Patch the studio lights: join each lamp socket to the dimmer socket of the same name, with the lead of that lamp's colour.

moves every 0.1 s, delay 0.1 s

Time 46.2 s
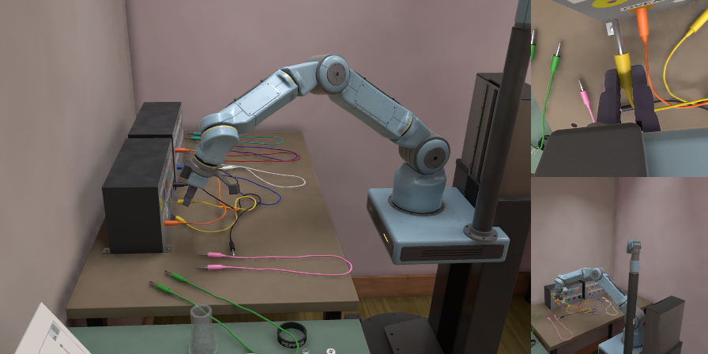C525 R450658542457590498495499600011e538588585

R500500501
R500500500
hold
R497500500
R495501500499501499500
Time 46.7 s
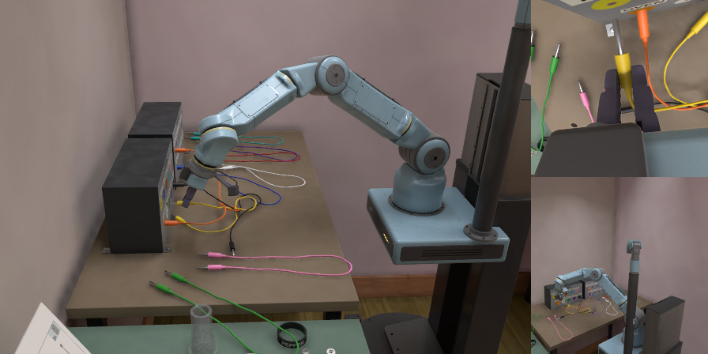C525 R450658542457590498495499600011e538588585

R494502500
R495501499500500499500
R494500499
R492500499
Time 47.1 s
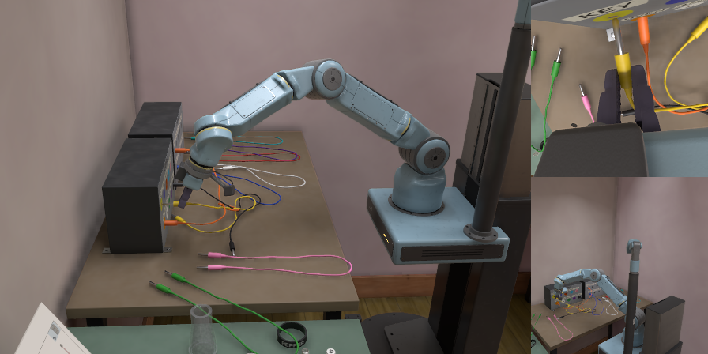C525 R447659542458591498495500600011e535591585

R489500499
R486500499
R484500499
R482500499
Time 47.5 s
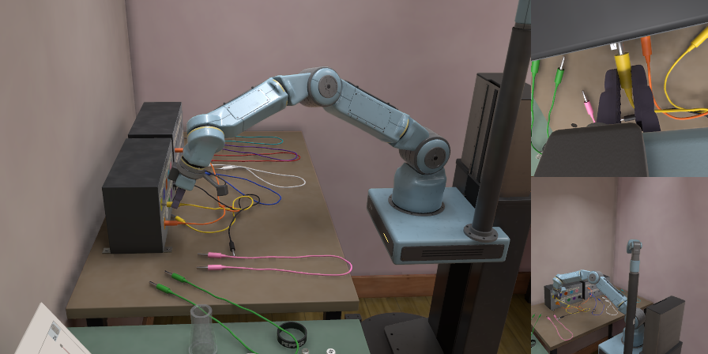C525 R443659541460591498496500600011e532596583

R482500499
R483500499
hold
hold
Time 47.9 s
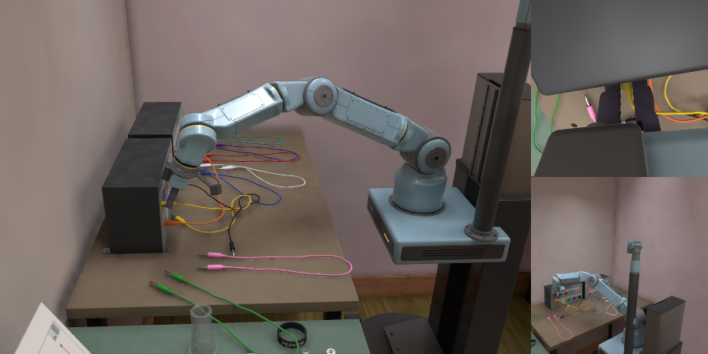C525 R440658541461592498496500600011e530601581

hold
R495500500
R500500500500499503510
R500500500500499503509
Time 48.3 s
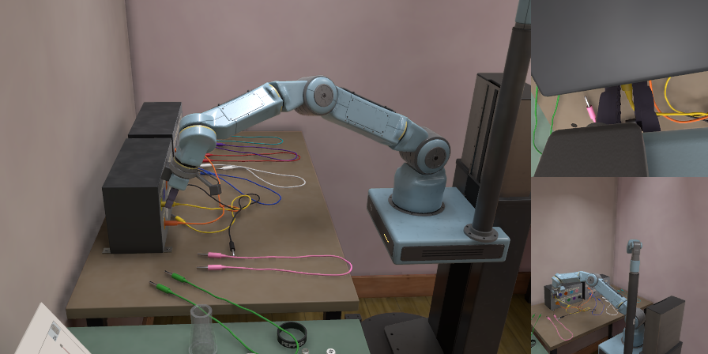C525 R440659541459591498496500600012e531599582

hold
hold
hold
hold
R504490499e502495504
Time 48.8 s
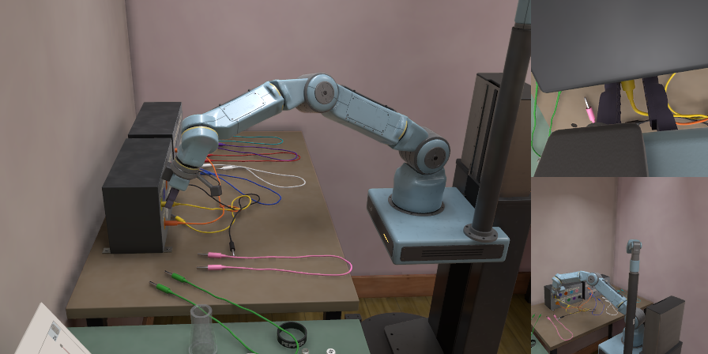C525 R440659541458591498495500600020e531598582

R511480498500501500500
R525476495500502500500
R538481490500503500500
R547489486500504500500
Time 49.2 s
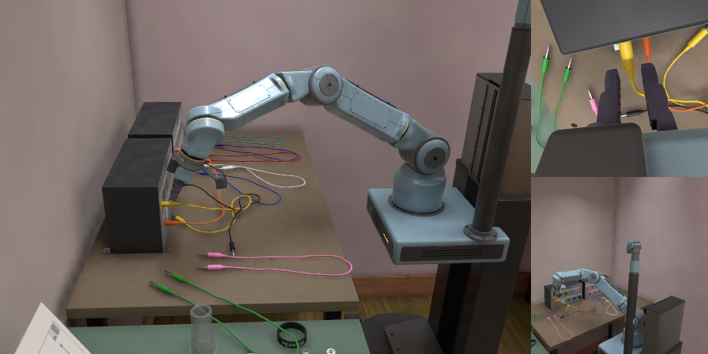C525 R445652540458591499497500600020e535592583

R550497484500505500500
R552500483500506500500
R552500483500506500500
R550504483501506500500
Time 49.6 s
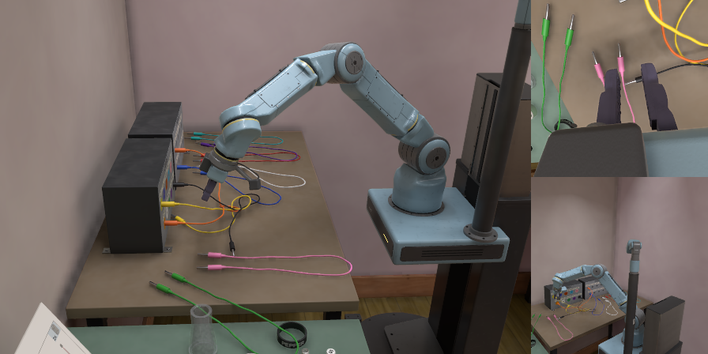C525 R466649533457590501504500600020e549577581

R543511484501506499500
R522524490
R500536497500501500500e488513492
R485542501
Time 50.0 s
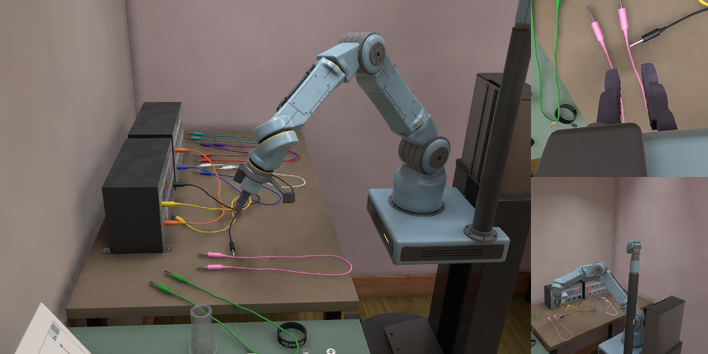C525 R484654526458590505511500599020e557572575

R483540501
R485531501
R489522501
R495511501
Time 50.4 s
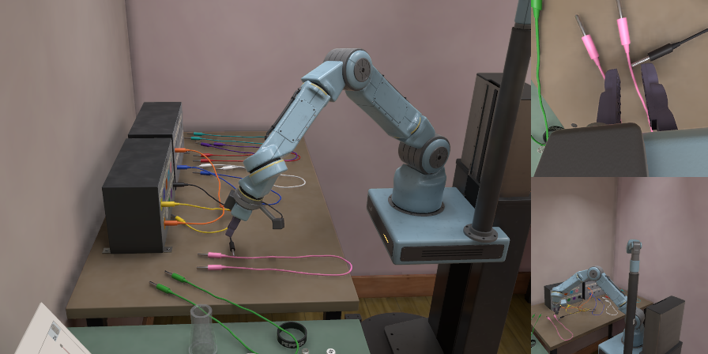C525 R477671527458590505511500599020e549581572

hold
R500500500
hold
R499501500
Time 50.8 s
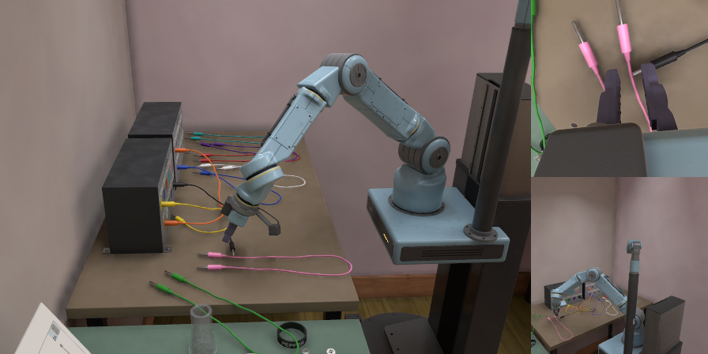C525 R476674527457590505511500599020e548583571

R496508500
R491517499
R488524499500499500500
R488525500
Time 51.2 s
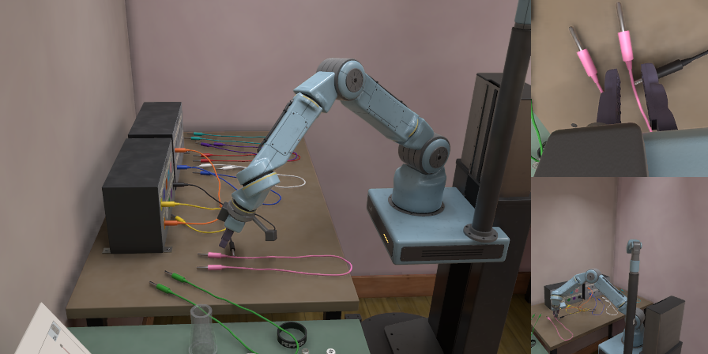C525 R473679527458590505511500599020e546586570

R490522501
R493515501500500500480
R496508502
R499503504
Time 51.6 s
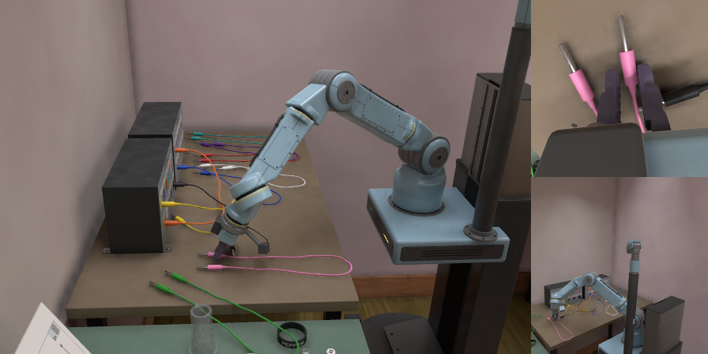C525 R470687527458590505510500599013e541593568

R500501503
hold
hold
R504491500
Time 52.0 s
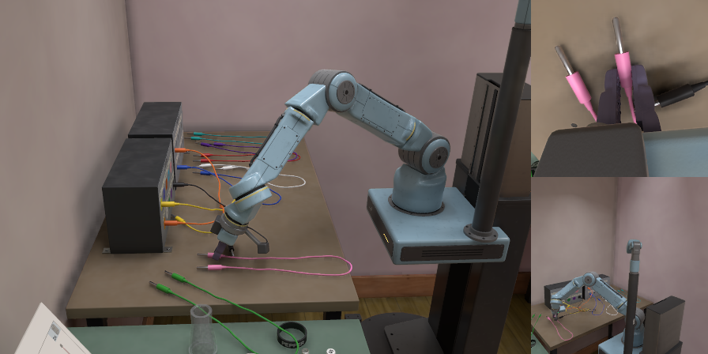C525 R469687528457590504510500599011e541593569

R510480500
R517466498
R520457498e520471511
R522453498e522469513
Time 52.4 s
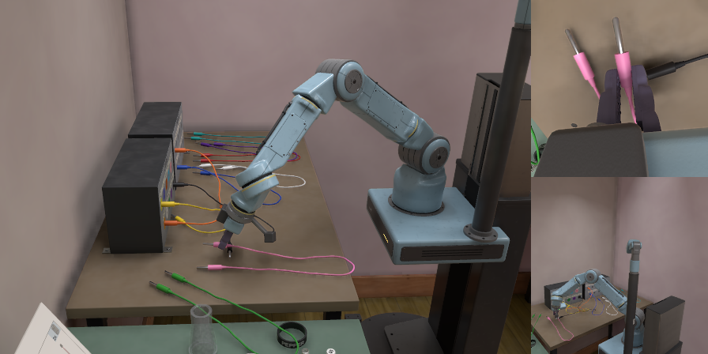C525 R474677527457590504510500599011e545586570

R522452499e524470513
R521453502
R518456509
R508468526
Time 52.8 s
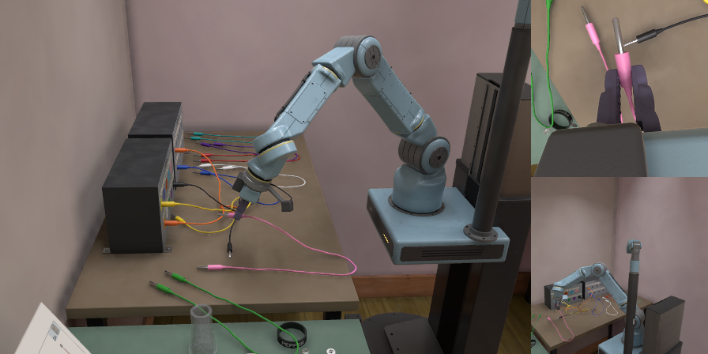C525 R484656528457590505510500599011e556573576

R498483541500499500500
R490494550499498500500
R488498551500498499500
R487500553500498499500
